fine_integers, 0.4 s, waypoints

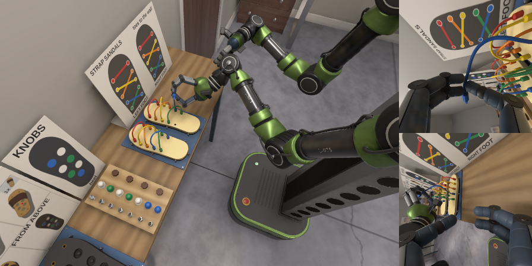R 536 -173 954, 45 69 -56, 10 -67 -74, 27, tips 0 -22 129, 12 22 131, -12 22 130. L 621 73 993, 82 57 3, -23 39 -89, 0, tips 0 8 130, 12 -10 132, -12 -9 131. Base. Camera 359 503 1586, 16 -46 -87, -93 -37 3
53643,-17345,95381,-22284,1202,-5837,2702,0,-2247,12940,1152,2163,13082,-1151,2167,13038,62072,7260,99324,-11698,10239,-3956,19,0,772,13039,1151,-978,13159,-1152,-936,13075,0,0,0

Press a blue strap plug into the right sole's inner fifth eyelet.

53651,-17316,95386,-22292,1202,-5840,2734,0,-2288,12960,1151,2171,13074,-1152,2176,13031,61324,9413,96484,-16922,8803,-7894,0,0,19,12637,1152,-346,12839,-1152,-492,12888,-6,-9,-2
